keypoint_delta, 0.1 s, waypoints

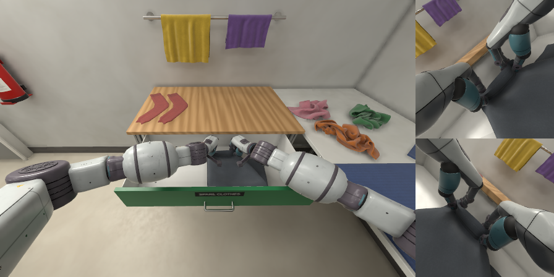R 153 619 572, -5 94 33, -36 -33 88, 0, tips 23 49 153, 33 69 155, 5 64 154. L 25 620 570, 5 95 32, -34 31 -89, 0, tips 19 -53 151, 26 -68 154, 6 -68 154. Base. Head 0 42. Camera 673, 0 67 74, 100 0 0

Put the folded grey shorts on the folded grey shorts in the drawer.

R500501504500500500500500500t502530487i495476489m501492496 L500501504500500500500500500t507476489i502522490m501509495 B500500500 E498500
